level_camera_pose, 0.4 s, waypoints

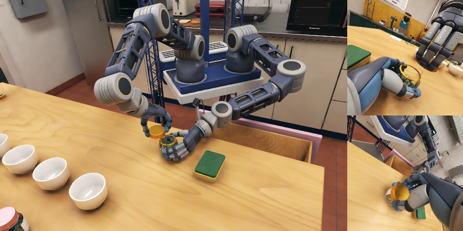R -90 458 610, 0 100 0, 80 0 60, 46, tips 12 11 104, 18 69 105, 3 70 105, -11 63 102. L -59 519 605, -96 28 5, 6 0 100, 64, tips 13 -1 104, 18 -78 106, 3 -78 105, -11 -79 102. Camera 1456, -4 56 83, 100 7 0
R478614402500600500580500560046t500500500i500500500m500500500r500500500 L485630401404528505506500600064t500500500i500500500m500500500r500500500

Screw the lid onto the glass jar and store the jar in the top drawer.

R484614402500600500580500560031t502538488i499476494m501486496r500496499 L485630401404529506506500600056t500498500i500505500m500505500r500505500
